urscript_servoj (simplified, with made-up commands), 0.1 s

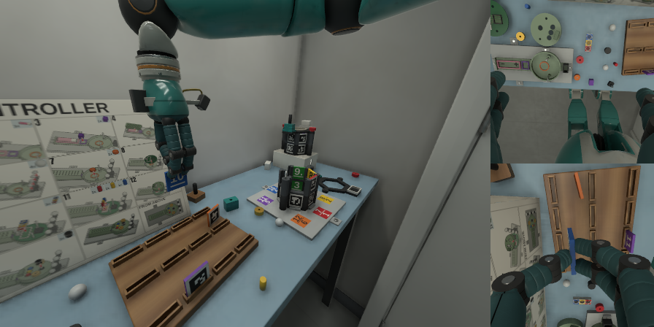R joints 94 56 -79 98 96 -83 -125, 476 -154 172, -2 1 -100, -99 -10 2, 0, tips 0 -8 144, 12 8 146, -12 8 146. L joints 121 64 -89 107 -64 86 -24, 415 143 323, 0 0 -100, 0 -100 0, 126, tips 0 75 145, 12 -74 147, -12 -74 147. Torso joints 477. Base. Head -42 21. Camera 177 -62 290, 69 -63 -36, -67 -74 0
right: servoj([1.6385, 0.9808, -1.3840, 1.7062, 1.6813, -1.4464, -2.1780])
right: rq_move(255)
right: set_thumb([0.000, -0.008, 0.144])
right: set_index([0.012, 0.008, 0.146])
right: set_middle([-0.012, 0.008, 0.146])
left: servoj([2.1096, 1.1201, -1.5531, 1.8706, -1.1107, 1.5005, -0.4261])
left: rq_move(0)
left: set_thumb([0.000, 0.075, 0.145])
left: set_index([0.012, -0.074, 0.147])
left: set_middle([-0.012, -0.074, 0.147])
set_torso([0.477])
set_base([0.000, 0.000, 0.0000])
set_head([-0.7336, 0.3664])

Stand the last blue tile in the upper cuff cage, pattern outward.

right: servoj([1.6028, 1.1080, -1.3616, 1.7452, 1.7108, -1.4693, -2.2536])
right: set_thumb([0.000, 0.021, 0.124])
right: set_index([0.012, -0.016, 0.133])
right: set_middle([-0.012, -0.016, 0.132])
left: servoj([2.1089, 1.1189, -1.5539, 1.8697, -1.1111, 1.5007, -0.4261])
